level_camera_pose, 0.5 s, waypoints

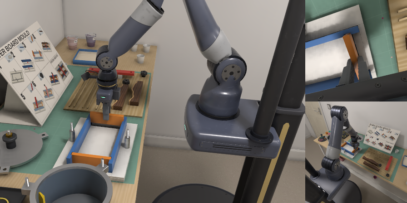R -118 632 966, 0 100 0, 10 0 99, 11. Base. Camera 1501, 4 50 86, 100 -8 0
R470658491500600500510500599011 B500500500

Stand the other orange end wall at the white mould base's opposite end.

R471661491500600500510500600000
